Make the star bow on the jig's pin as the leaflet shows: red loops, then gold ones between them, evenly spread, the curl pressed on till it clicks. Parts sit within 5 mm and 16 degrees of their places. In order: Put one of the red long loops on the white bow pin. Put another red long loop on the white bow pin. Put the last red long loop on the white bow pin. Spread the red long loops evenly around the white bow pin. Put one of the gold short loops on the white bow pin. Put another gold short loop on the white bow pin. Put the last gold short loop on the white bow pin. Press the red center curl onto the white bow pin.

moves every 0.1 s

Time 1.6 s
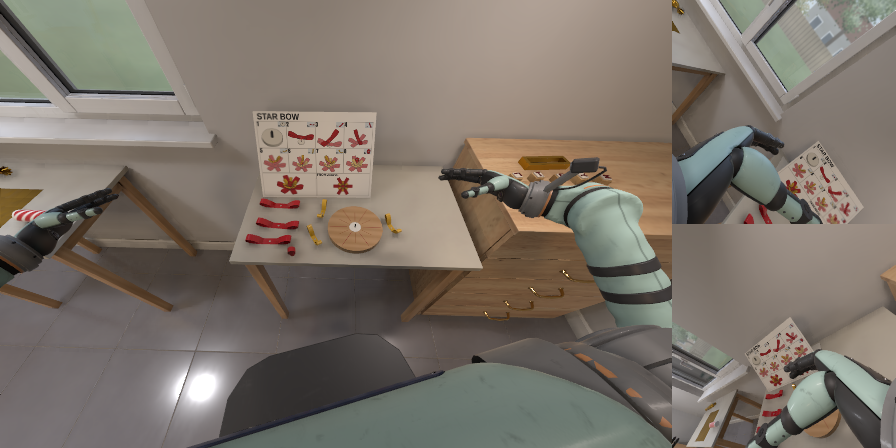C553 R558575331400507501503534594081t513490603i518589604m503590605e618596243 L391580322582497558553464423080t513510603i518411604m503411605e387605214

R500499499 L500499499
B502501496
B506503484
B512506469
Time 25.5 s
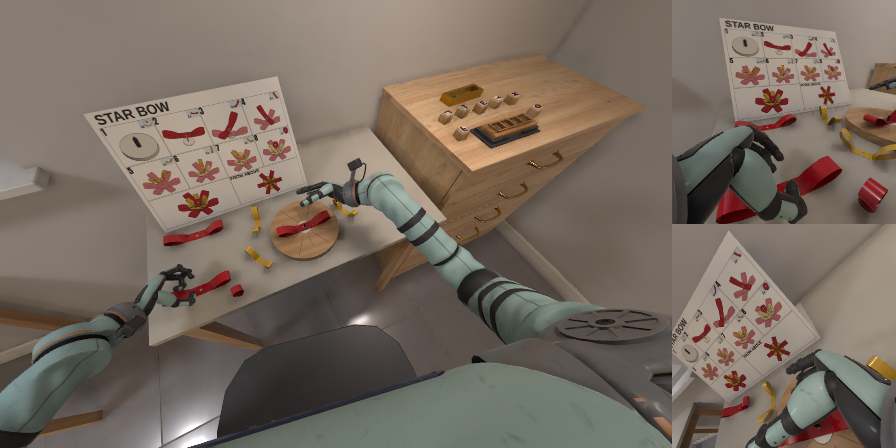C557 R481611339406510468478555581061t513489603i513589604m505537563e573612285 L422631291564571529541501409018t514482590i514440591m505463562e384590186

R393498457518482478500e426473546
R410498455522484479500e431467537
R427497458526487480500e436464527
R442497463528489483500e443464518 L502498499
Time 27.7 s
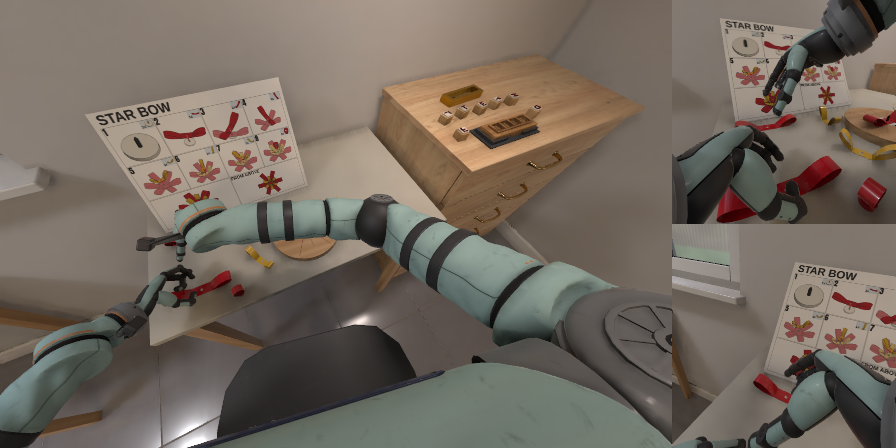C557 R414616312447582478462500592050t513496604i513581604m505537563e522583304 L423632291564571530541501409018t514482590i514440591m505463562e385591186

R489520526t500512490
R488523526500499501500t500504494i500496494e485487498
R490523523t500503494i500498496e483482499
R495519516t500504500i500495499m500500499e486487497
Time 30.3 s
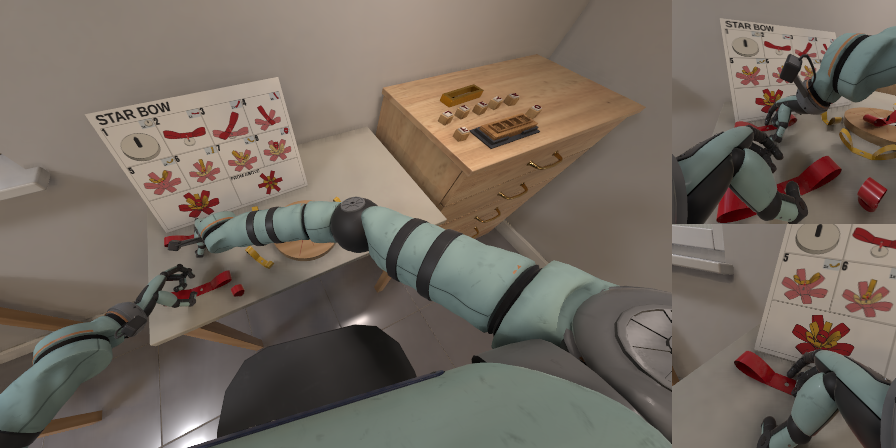C557 R410638320448582477465504594037t513506594i513575594m505537562e512579300 L423631291564571530541501409020t514483590i514438591m505463562e385591186

R506500487
R505499490i499496501 L501499499
R503498494500500500500 L502504499500499500500
R501497499501499500500i499497501 L503509499
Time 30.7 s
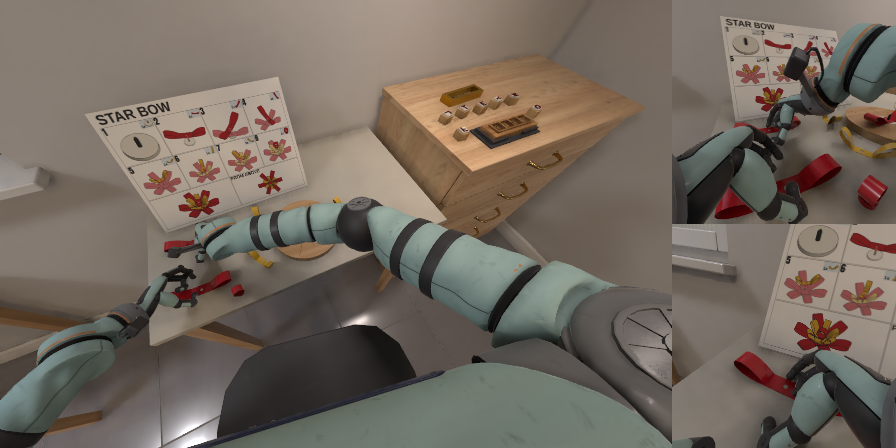C557 R411638317448582478465503594035t513506594i512572595m505537562e514581301 L423633290564571530542500409020t514483590i514438591m505463562e386592185

R500495502502498501500 L502512499
R500493503503497502500i499500500 L501513500499500500500
R501494502i501502499 L501511500
L501507499500500500500
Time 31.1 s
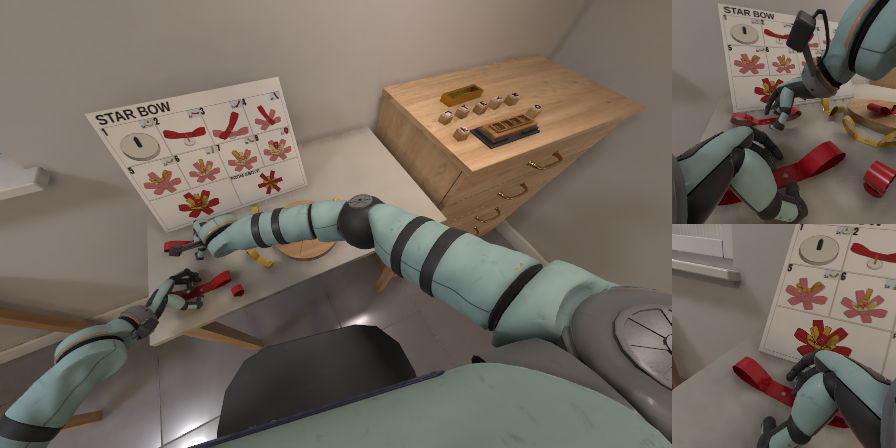C557 R411636318447582478462500592035t513506594i512572595m505537562e515580301 L423639291564571530542500409020t514483590i514438591m505463562e387594186

L501503499
L501500499
hold
Lt499500501i499500501
Rt500501499i500497497 Lt499501501
R500499501t500508497i500492497
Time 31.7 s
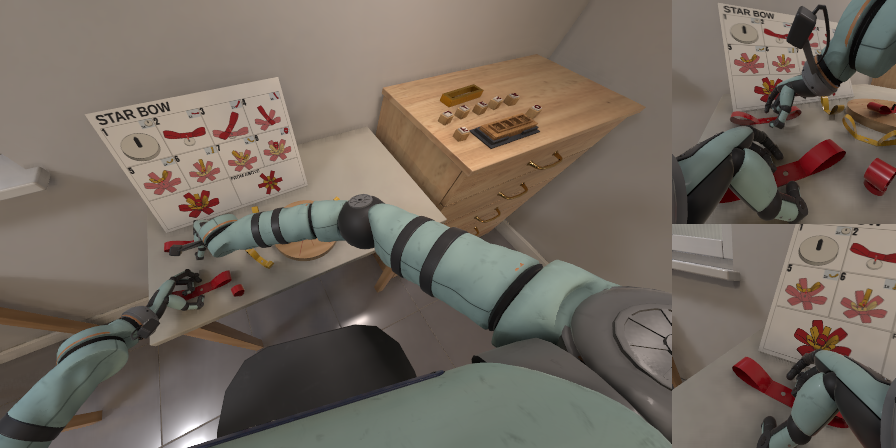C557 R411636319447582478462500592034t513507593i513570593m505537562e515580302 L423639291564571530542500409020t514483590i514438591m505463562e387594186

R499501503500501500500t500504500i500498500
R499501504500502500500t500507499i501494499m500500499
R499501504501502500500t500501498i500498499m500500501
R498501503501502500500t500501498
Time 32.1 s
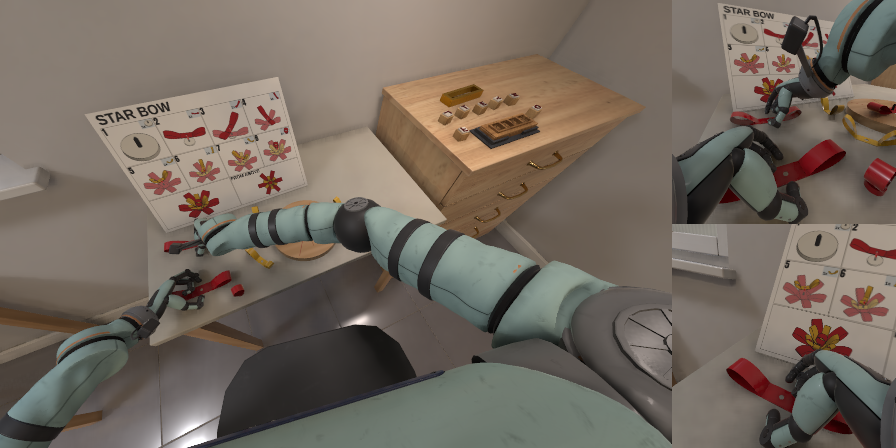C557 R410638321447582480464500593025t513513591i513565592m505537562e513580300 L423639291564571530542500409020t514483590i514438591m505463562e387594186

R499501503500502500500t500502499i500497500m500500501
R500502502t500503499i501495499m500500499
R500502501t501509498i502489497m500500497
R501502500t500502500i500499500m501500500
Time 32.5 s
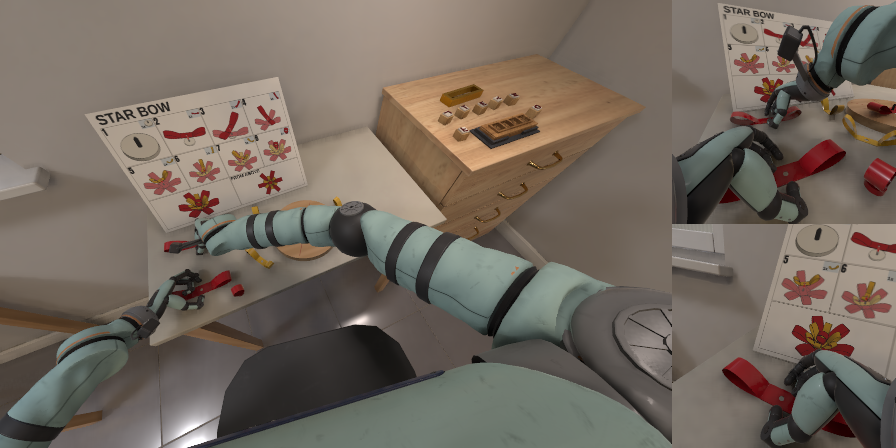C557 R409639322446582480465500594018t513517590i514559590m505537562e511580298 L423639291564571530542500409020t514483590i514438591m505463562e387594186

R501502500i499503501m500500501
R501501500t500497501
hold
Rt499497501i499503501
hold
Rt499500501i500499501
Rt500503501i501496501
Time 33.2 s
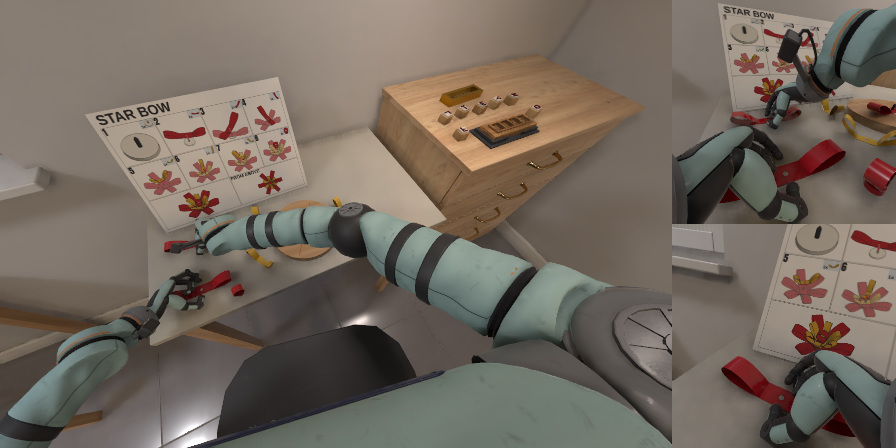C557 R409640322446582480465500594018t514518590i514561591m505537562e511581298 L423639291564571530542500409020t514484591i514438591m505463562e387594186

hold
Rt500504500i500495500
Rt500504500i500495500
Ri500495500 Li499500501
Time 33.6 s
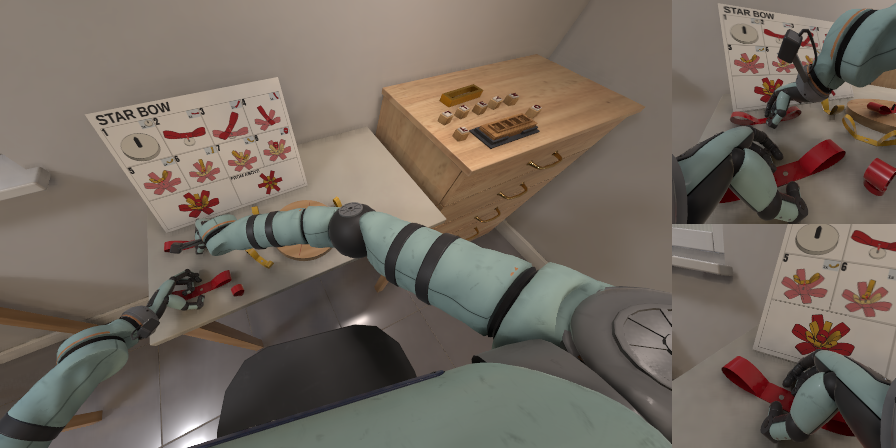C557 R409640322446582480465500594013t515521590i515555591m505537562e511581298 L423639291564571530542500409020t514484591i514438591m505463562e387594186

Rt499503500i500496500
Rt499499500i500499500
Rt499502499i501497499m500500499
Rt499505498i501494498m500500497
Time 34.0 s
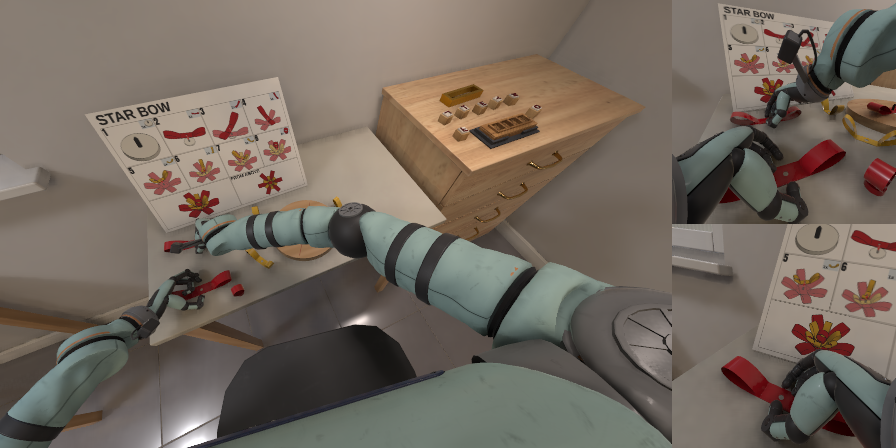C557 R409640322446582481466500594011t516522590i515554591m505537562e511581298 L423639291564571530542500409020t514484591i514438592m505463562e387594186

R501499498t499507497i501493497 Lt498500500
R501492499m500500497e501494504 Li499499501
R502482499t499508497i501491496m500500497e504489510
R507471500500498500500t500505498i501493497e511482520
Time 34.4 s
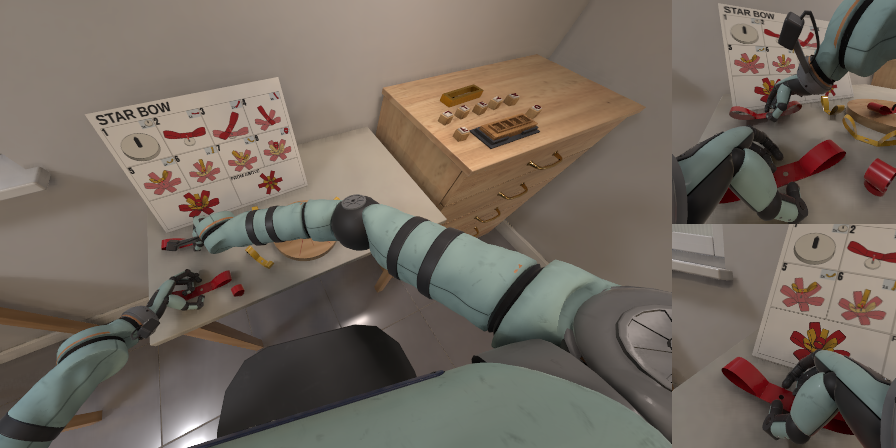C557 R410635322446582480465500594011t515522591i515554592m505537558e512578300 L423639291564571530542500409020t514484591i514438592m505463562e388594186

R514466501500494500500t500503498i501495498m500500497e519478526
R525469504500489500500t500504498i501494498e531478530 Lt499500500
R535474505499485500500t500505498m500500498e539475532
R540477506499482500500i501493497m500500498e540471529
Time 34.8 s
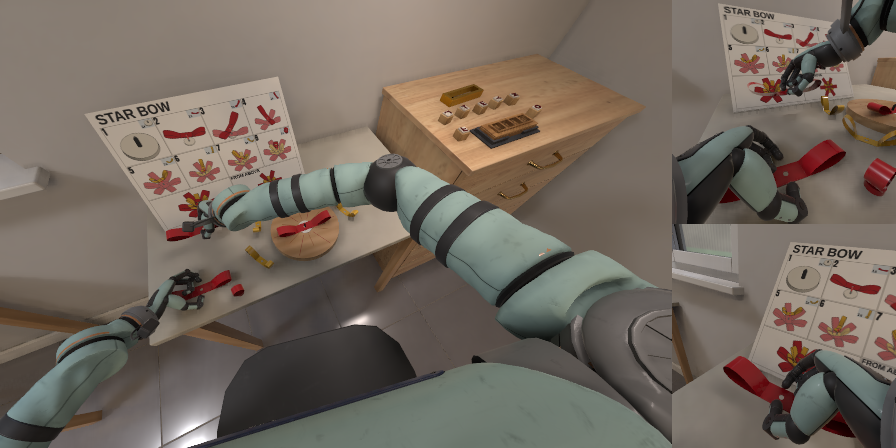C557 R420623323450582473452499588011t515522591i515554592m505537555e525569313 L423639291564571530542500409020t513484591i514438592m505463562e388594186

R540478506499481500500t500506497i502492496e538466524
R540480505499481500500t500507497i502491496m500501498e532460519
R540484504499481500500e525454513
R539488506499483500500e521459508 Li499499500
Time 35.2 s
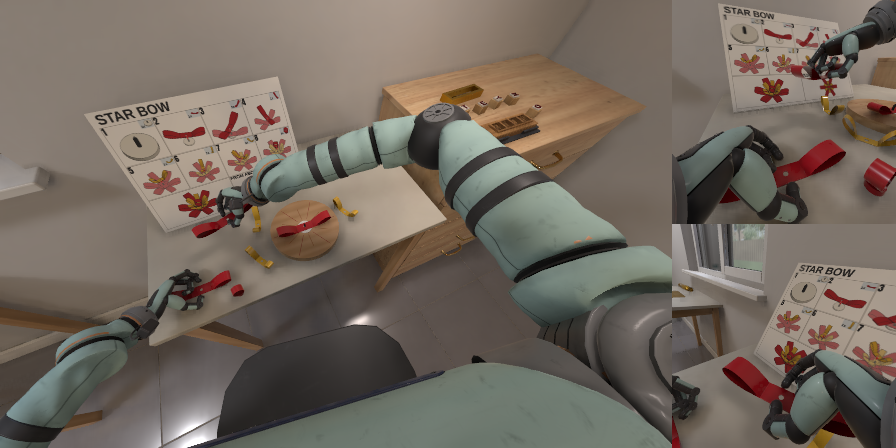C557 R439615326460582459428500569011t515522591i515554592m505538553e540553321 L423639291564571530542500409020t513484591i514438592m505463562e387594186

R537491507500484500500e529488506
R537496505500483499500t500508496
R539500504499482500500
R540505505499482500500
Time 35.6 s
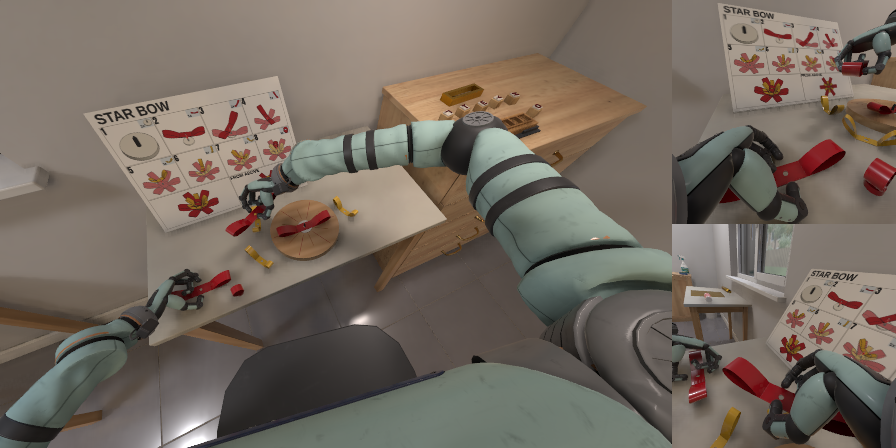C557 R456615328472582451413500549011t515522591i515554592m505538553e555556322 L423639290564571530542500409020t513484590i514438591m505463562e387594186

R540509505499481500500
R539512505499481501500
R539515505500482501500
R538517505500483500500
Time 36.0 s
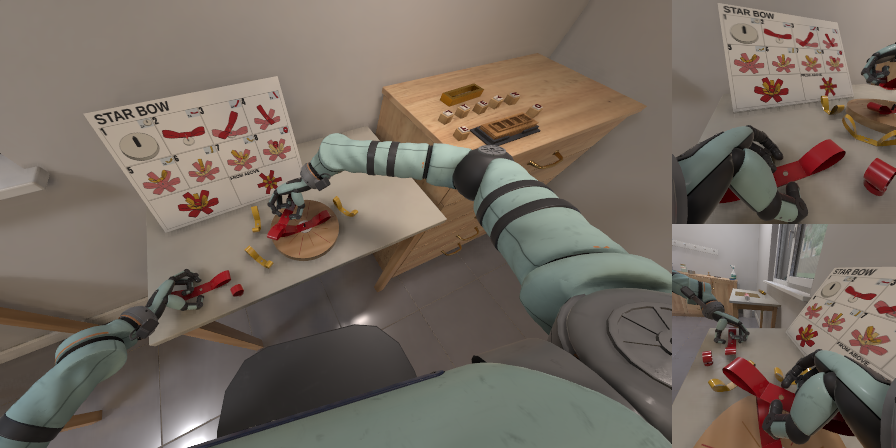C557 R473621330486582445403499524011t515522591i515554592m505538553e565569319 L423639290564571530542500409020t513484590i514438591m505463562e387594186

R535518505499484500500e504512495
R524518503499489500500 Li499499501
R512518501500494499500
R504512500
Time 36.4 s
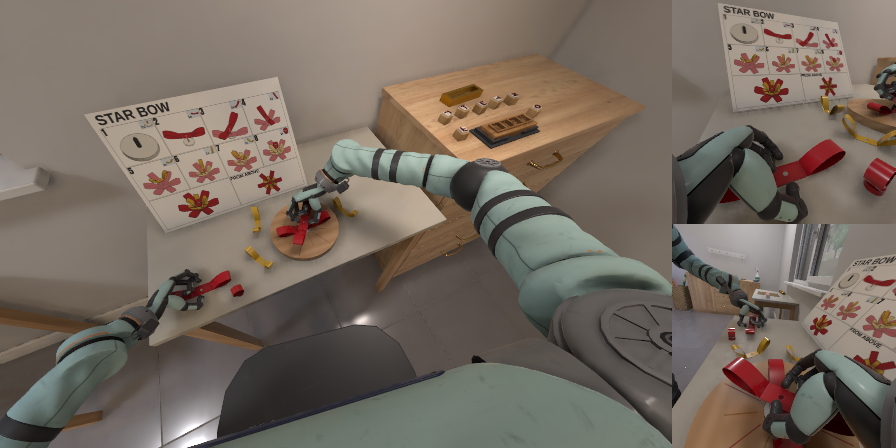C557 R482629331494582443401500510011t515522591i515554592m505538553e566574317 L423639291564571530542500409020t513483590i514438591m505463562e387594186

hold
Rt500505498i500493497
Rt500503498i500495498
Rm500500501
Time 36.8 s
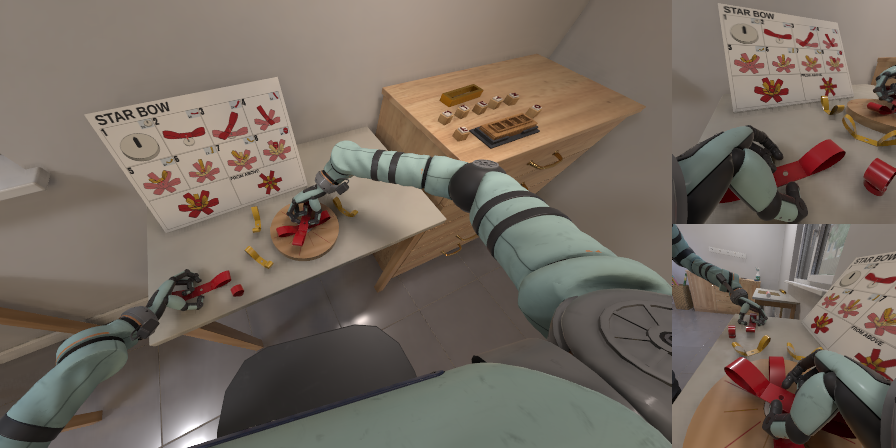C557 R482630331494582443400500510011t515522591i514554592m505538553e566574317 L423639291564571530542500409020t513484590i514438591m505463562e387594186

R501499500499499501500
R500498500498497501500
R500500500
R500503500499499500500
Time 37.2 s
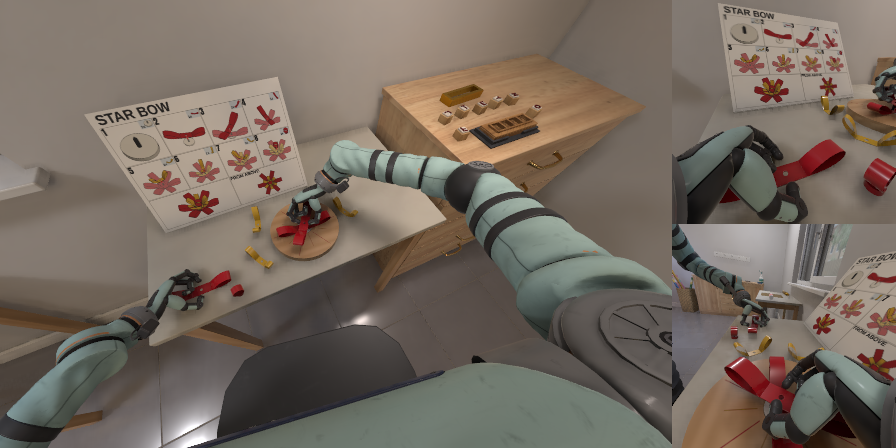C557 R482630332495581441400499507011t516522591i514554592m505538554e564575317 L423639291564571530542500409020t513484590i514438591m505463562e387594186

R501505500e495509497
R501506499e497511496
R500504499
hold
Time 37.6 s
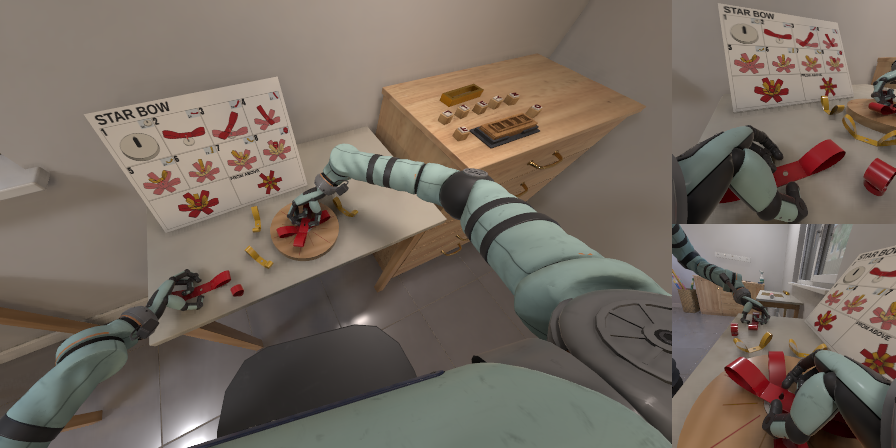C557 R481633332496580441400500507011t516522591i514554592m505538554e563578316 L423639290564571530542500409020t513484590i514438591m505463562e387594186

hold
Lt500500501
Rt500502499i501496498m500500501 Lt500499500i500501500
Rt500501499i500498499 Lt501495500i501505500
Rt500499500i500501500m500500499
Rm500500499 Li500505500
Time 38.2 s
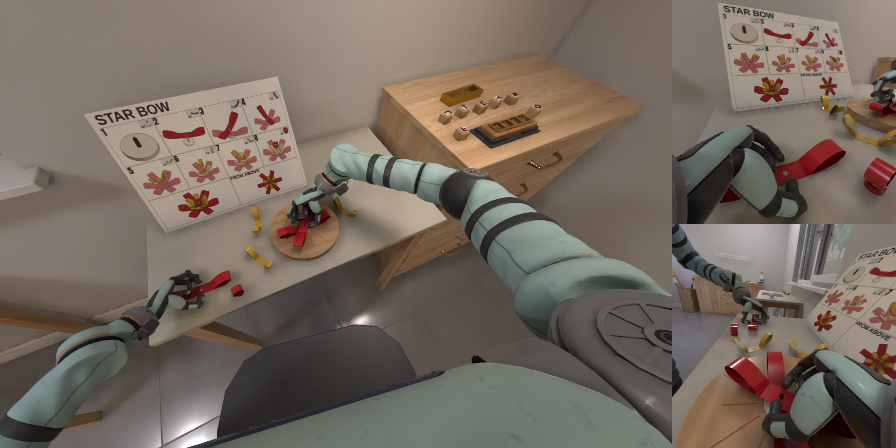C557 R482633332496580441400500507012t516522591i514554592m505538554e563578316 L423639290564571530542500409015t515480590i515442591m505463562e387594186

Rt500498500i500502500 Li500505500
Rt499495500i499506500m500499503 Lt499498500i500505500
Rt498496500m500499505 Lt500498500
Ri499504499m500499506 Lt500497500i501504500
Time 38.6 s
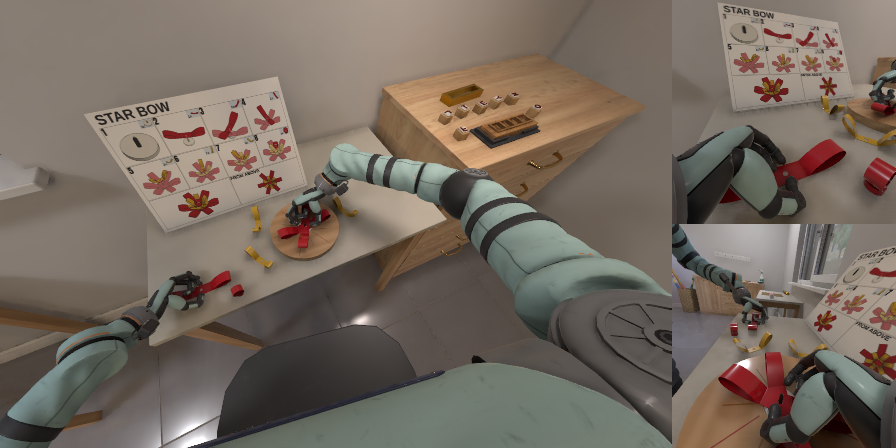C557 R482633332496580441400500507018t515518591i514559592m505537556e563578316 L423639290564571530542500409011t515478591i515446591m505463562e387594186

R501499499m500500505 Lt499499499i500502499
Rt500501499m500500504 Lt500496498i501504498m500500498
R501498499 L501499499t500493497i501507497m500500497
R501490499 L501492499i501507497
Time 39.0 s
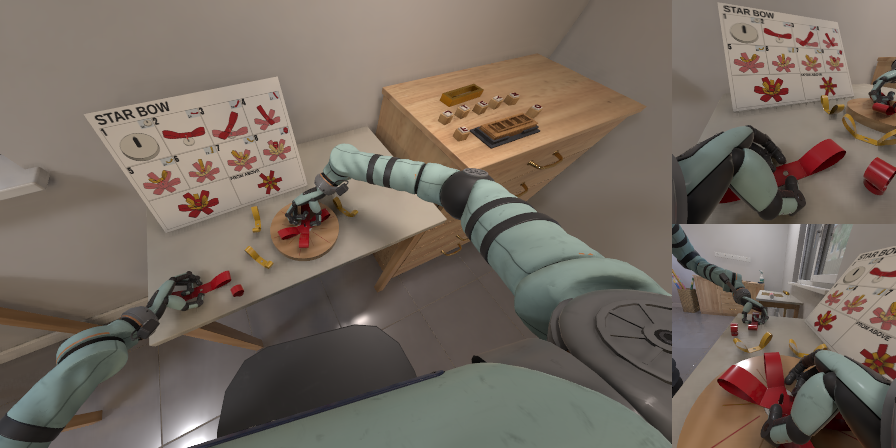C557 R482632331496580441400500507018t514518590i514561591m505537562e563578316 L423639290564571530542500409011t515478591i515446592m505463560e387594186

R501481500 L501483499i501508497m500500497
R504476500502502500500 L507475503500503500500t500496498i501506498
R507474499505504501500 L514472509500507500500t499497498i501505498m500500497
R512479499508507502500 L523479517500511500500
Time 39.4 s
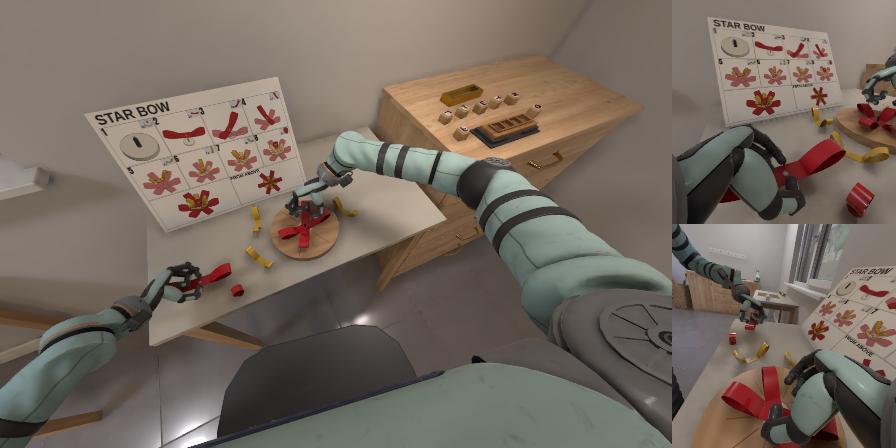C557 R483622332492584446401498511018t514518590i514561591m505537562e569573317 L427629293566571525536500407010t515478591i515446592m505463557e384591189

R516488500511509502500 L531489523500516500500t499496498i501506497m500500497
R518493500513510503500 L535495526500518500500t500495498i501507497
R518495499514511503500 L536496526500518500500t500494498i501508497m500500498
R517495498514511503500 L536495525500518500500t500493497i501508496m500499498
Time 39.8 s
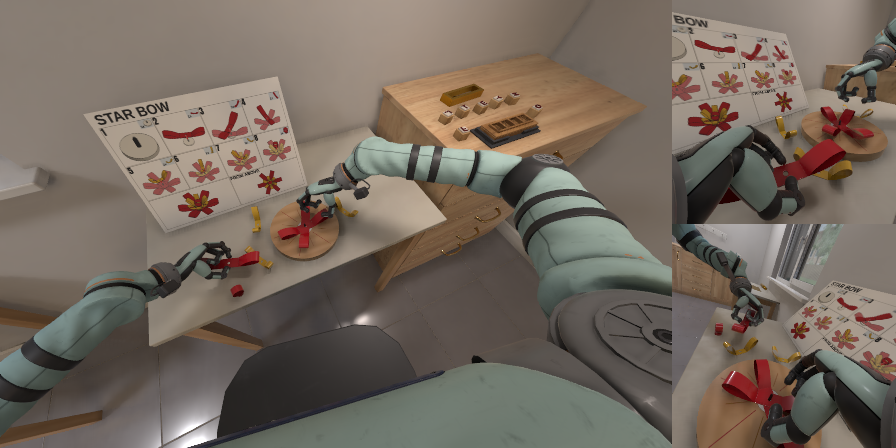C557 R490620332482592467404491527018t514518590i514561591m505537562e585568314 L443627304570571506510500400010t515478591i515446592m505463554e378592210

R517495498514511503500 L535495525500518500500i501509496
R518495499513511502500 L536496526500519500500
R517495499513510502500 L536496526500519500500
R517496498514510503500 L536496526500518499500i502509496
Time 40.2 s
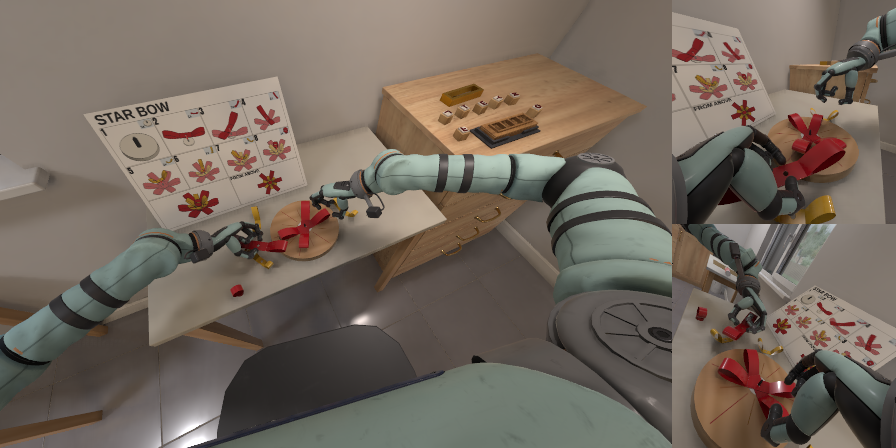C557 R498618333475596490410481539018t514518590i514561591m505537562e597563309 L458626315569571486481499402011t515478591i514446592m505462553e381593234

R517496498514510503500 L537496526500518499500e524506551
R516496498514511502500 L537495526501518500500e529505550
R516496499514511502500 L537495526501518500500e533502549
R516496499515511503500 L535497525500517500500
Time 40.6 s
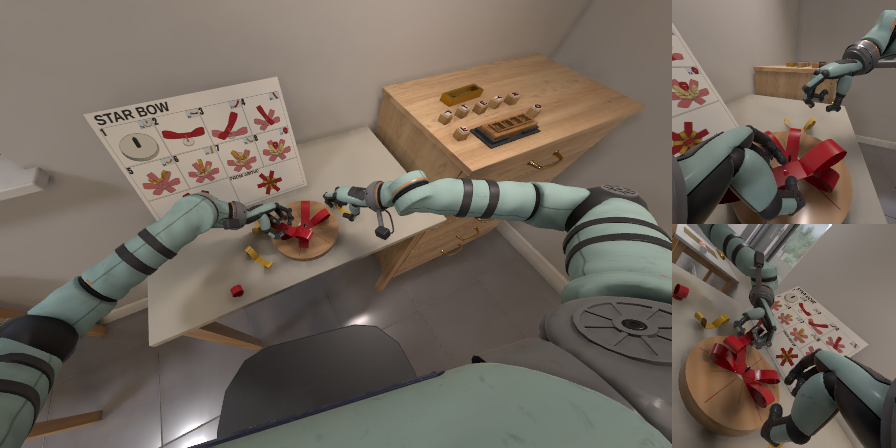C557 R505617333471595515418468548018t514518590i514561591m505537562e606570299 L474625326563570467454500411011t515478591i515446592m505462553e393594256

R516497499515511503500 L532499523500516501500
R516497500515511502500 L523505515501511501500
R515497499515511502500e508526473 L512512507501505500500
R514497498515512502500 L504510502
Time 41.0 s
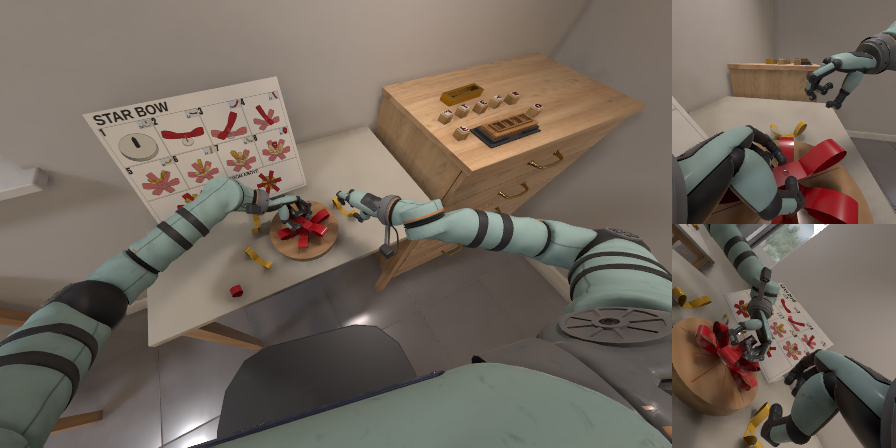C557 R511615333472588539428454552018t514518590i514561591m505537562e611581286 L483629331558570458442500419011t515478591i515446592m505462553e405594268

R515497499514512502500
R515499500514511502500 Lt500495498i500507497
R514501500514510502500 Lt500497498i500504498
R510505500510508501500 Lm500500501
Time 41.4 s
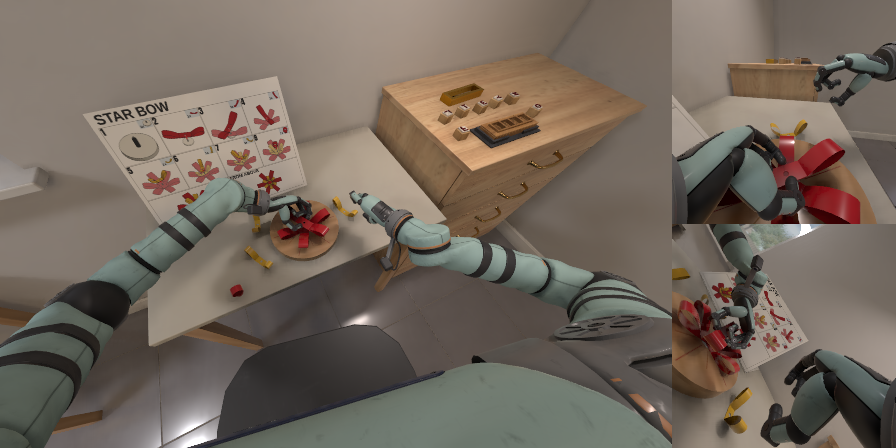C557 R518615334477577560438441552018t514518590i514561591m505537562e613593272 L483629332558570459442500418011t515478591i515446592m505462553e406595269

R506509500507506501500
R503507500 Li501505498
R501502499
hold
hold
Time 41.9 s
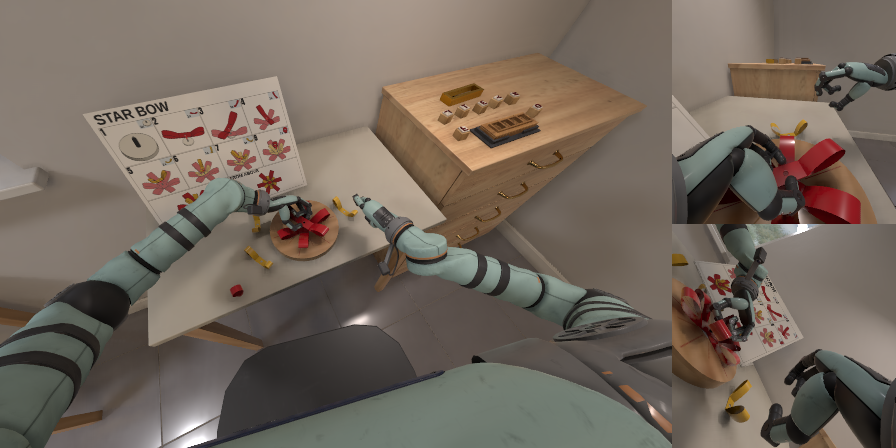C557 R520617335479574564441438552018t514518590i514561591m505537562e611598266 L483629332558570459442500418011t515478591i515446592m505462554e406595269

hold
hold
R499499499
R498499499
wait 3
Rt500499502i500502503
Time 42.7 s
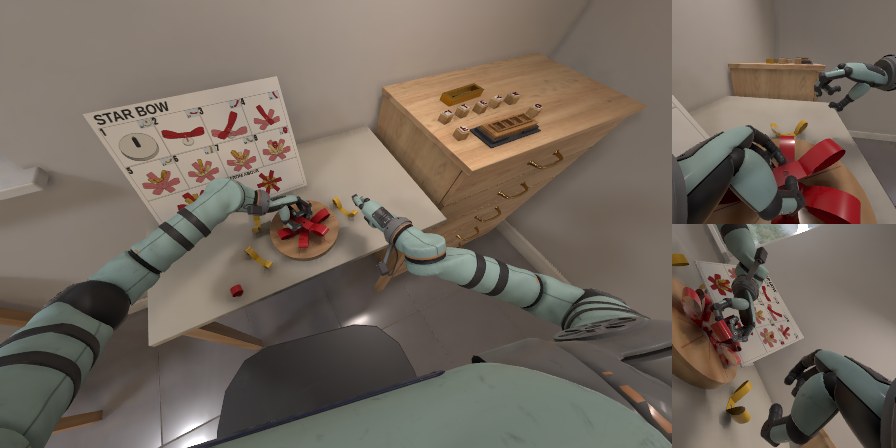C557 R519617335479574564441438552018t514518590i514561592m505537562e611598266 L483629332558570459442500418011t515478591i515446592m505462554e406595269

Rt500493509i498509510
Rt501482514i498520513
Rt500476511i500521509
Rt499479504i501516502
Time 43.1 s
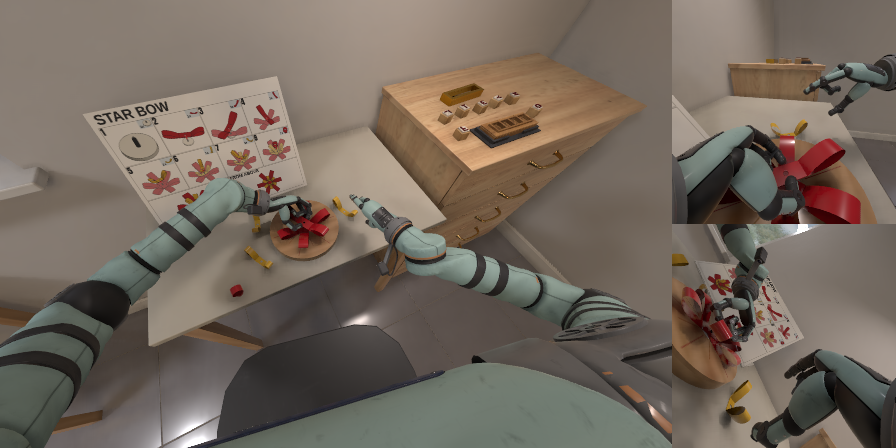C557 R519617335479574564441438552050t514497605i512584605m505537562e611598266 L483629332558570459442500418011t515478591i515446592m505462554e406595269

Rt498488499i501508499
hold
hold
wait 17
Rt500502501i500499501 L500499499500501500500
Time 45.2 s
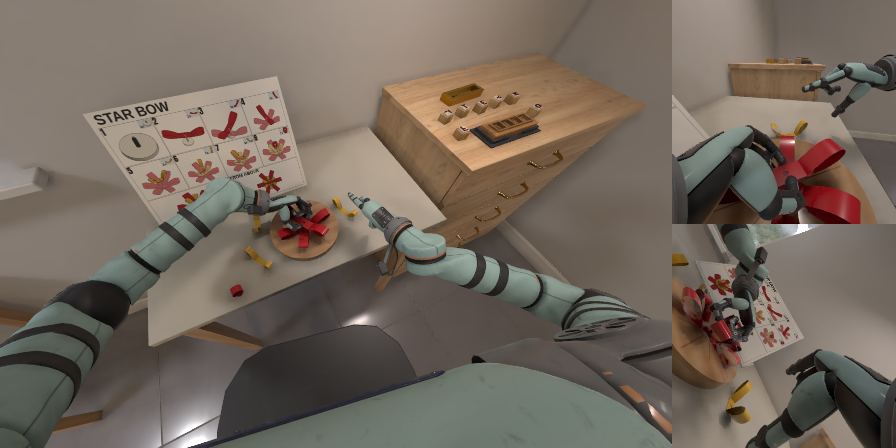C557 R519617335479574564441438552060t513490603i513588604m505537562e611598266 L483629332558570459442500418011t515478591i515446592m505462554e406595269

R499500499t500511501i500494501 L499499499501502500500
R499501499t500516501i500489501 L499500499501502500500
R500502499i500486500 L499502499
R500502499t500510500i500488500 L500503499
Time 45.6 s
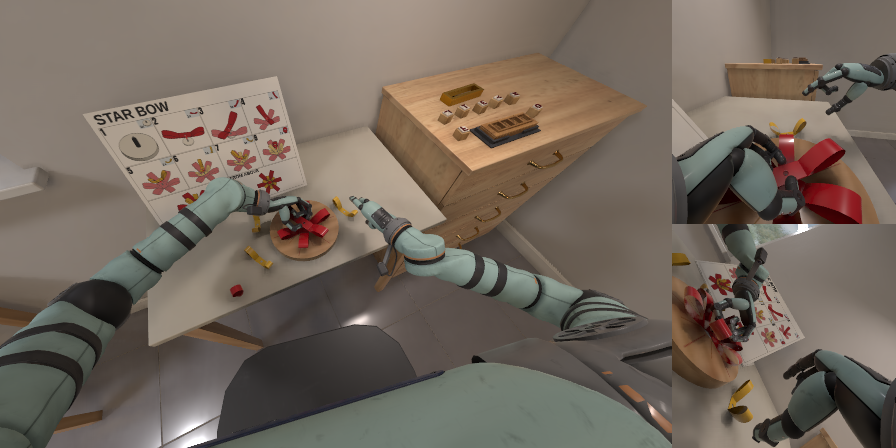C557 R519618335479574564441438552040t513504605i513576605m505537562e611599266 L483630332557571458440500420011t515478591i515446592m505462554e407595269

R499501500t500512500i500488500 L500504498
R499502500t500504500i500494500 L499504498
R500502499t500504500i500495500 L499502499
R500502499t500499500i500498500
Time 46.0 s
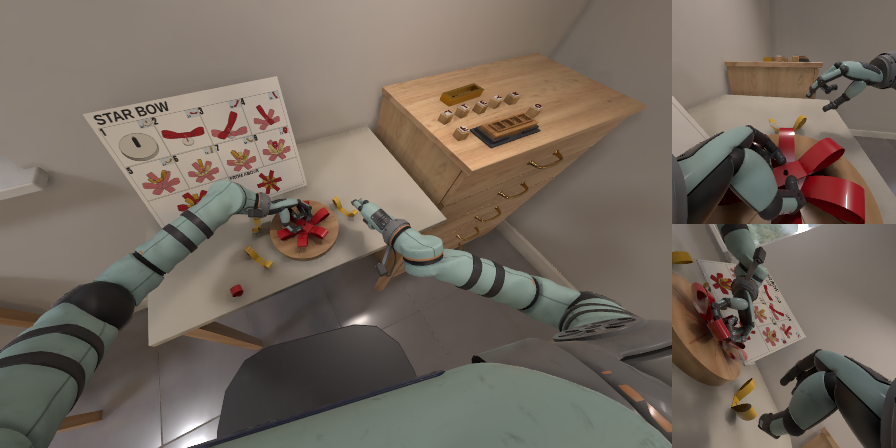C557 R519620335479574564441438552027t513512605i513566605m505537562e610599265 L483632332557571458440500420011t516478591i515446592m505462554e407596268

R499502500t500503500i500495500 L500499499t499498499i501505497m500501501
R499502500t500504500 Lt499497499i501506497
R499501499t500505500 Lt499498499i501505497
R500501499t500501500i500499500 Lt499496498i501506497
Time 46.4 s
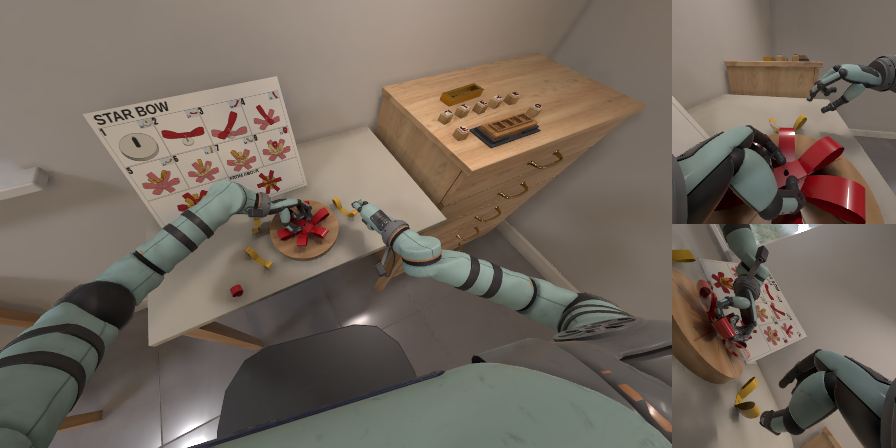C557 R519621335479574564441438552021t513515605i513562605m505537562e610600265 L483632332557571458440500420011t516478591i515446591m505463555e407596269

R500502499500501499500t500506499i500494499m500500499 Lt499495498m500499499
R499502500t500502500i500499500m500500501 Li501507497
R499503500t500505499i500496499m501500500 Lt499497498i500505498
R499504501t500499500i500502500m500500501
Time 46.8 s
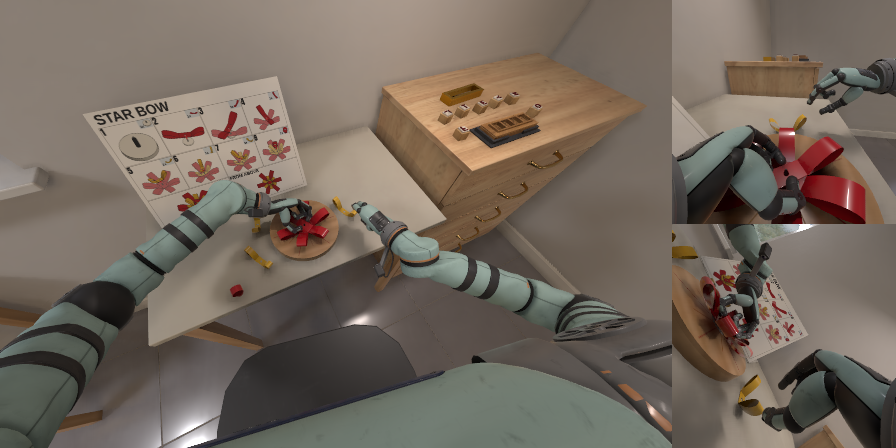C557 R519623336480574564441439552017t513519604i513559605m505536562e609601265 L483632332557571458440500420011t516478591i515446591m505462554e407596269

R498507504t500499500 Li501505498
R497510506i500502501 Lt499496498i501506498
R496512509e493504505 Lt499497498i501505498
R496512510e492504507
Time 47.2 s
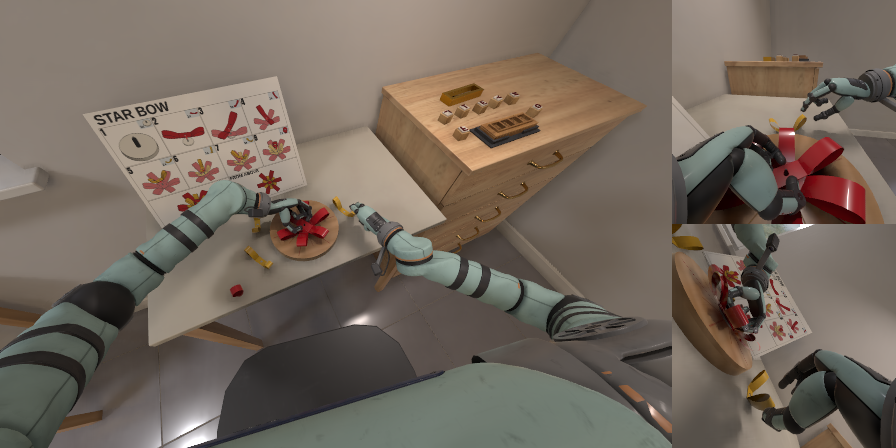C557 R517628339480574564441439552018t513518604i513561605m505536563e606603265 L483632332557571458440500420011t516478591i515446592m505462554e408596269

R497510509
R497507507 Lm500501501
R498503503 Lt499496498
Lt499497499
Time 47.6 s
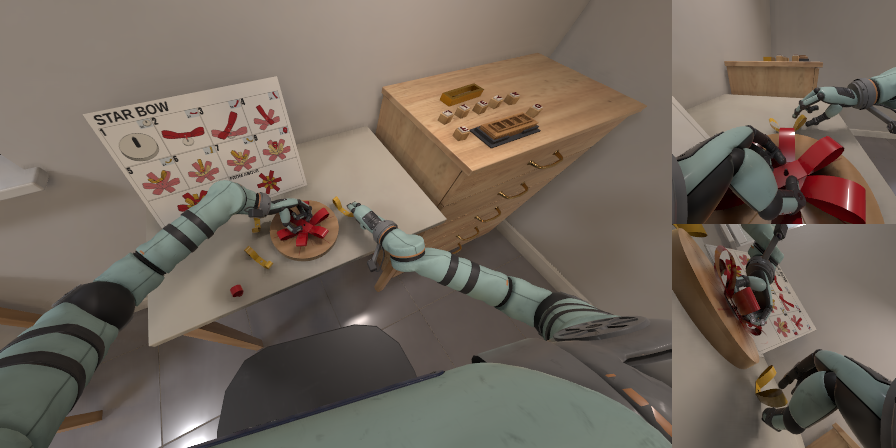C557 R516632342480574564441439552018t513518604i513561606m505536563e604605267 L483632332557571458440500420011t515478591i515446592m505463554e408596268

hold
hold
Lt499497498
Rt500505500i500494500 Lt499498499i500502499
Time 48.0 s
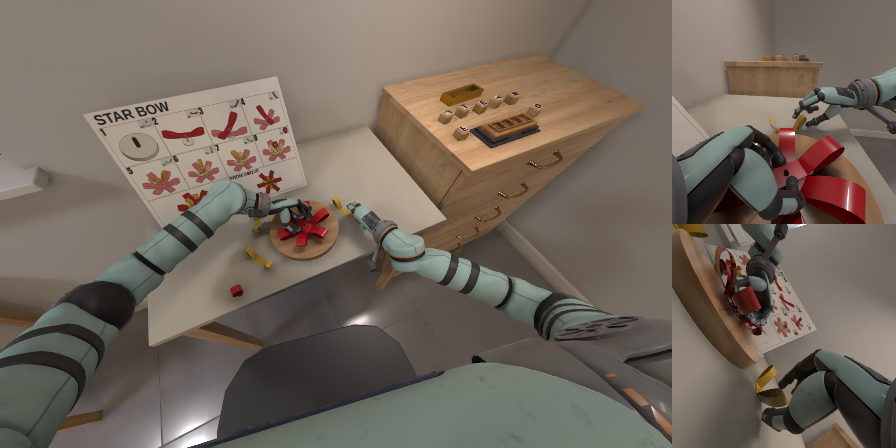C557 R516632342480574564441439552018t513518604i513561606m505536563e604605267 L483632332557571458440500420011t515478591i515446592m505463554e408596269

Rt500511500i500489500 Lt500500499i500500501
Rt500504500i500496499m500500499 Lt500501500i500499500
Ri500497499m500501500 Lt500502500i500498500
Rt500503500i500497500m500501500 Lt500503500i500497499
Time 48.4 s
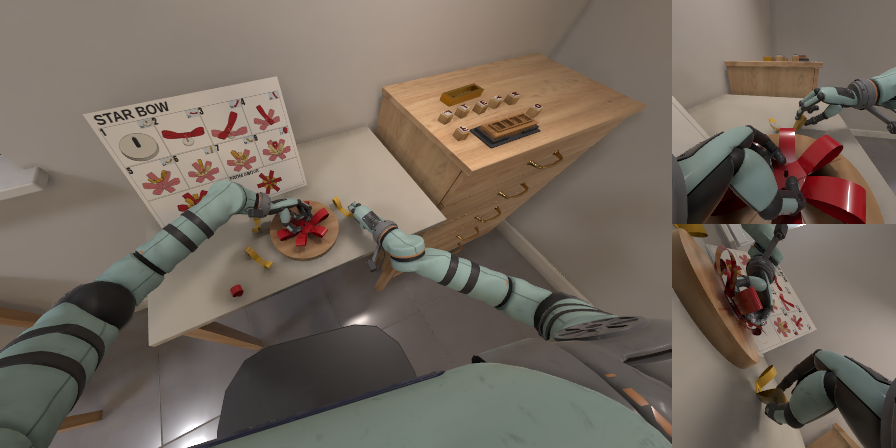C557 R516632342480574564441439552007t513525604i513553605m505537562e604605267 L483632332557571458440500420011t515478591i515446592m505463554e408596269

Rm500500501 Lt500504501i500497500
Rt500504500m500499500 Lt498506501i499495500m500500503
Rt500503499i500496499 Lt498505500m500500505
Rt500503499i501495498m500500497 Lt497504499m500500505
